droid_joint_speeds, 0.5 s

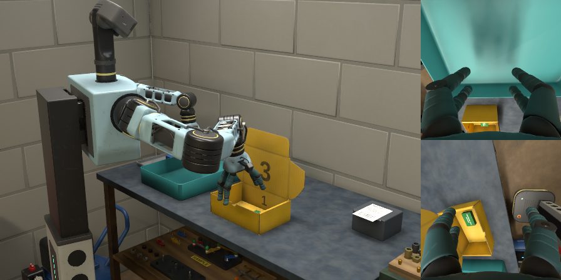R joints 62 82 -71 136 73 -80 -126, 377 -275 1026, 18 0 -98, -98 0 -18, 112, tips 19 -67 131, 19 67 131, -19 66 131, -19 -66 131. L joints 69 63 -81 107 82 -76 -124, 454 250 975, 3 -13 -99, 98 22 0, 68, tips 19 43 131, 19 -42 132, -19 -42 131, -19 42 131. Torso joints 800. Base. Camera -387 -1575 1669, 43 85 -30, 89 -45 -1

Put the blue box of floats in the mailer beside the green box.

[0.00, 0.00, 0.00, 0.00, 0.00, 0.00, 0.00, 0.00, 0.000, 0.000, 0.000, 0.000, 0.000, 0.000, 0.000, 0.000, 0.000, 0.000, 0.000, 0.000, 0.08, 0.16, -0.04, -0.45, -0.01, -0.11, -0.59, 0.38, 0.000, 0.000, 0.000, 0.000, 0.000, 0.000, 0.000, 0.000, 0.000, 0.000, 0.000, 0.000, 0.000, 0.000, 0.000, 0.000]
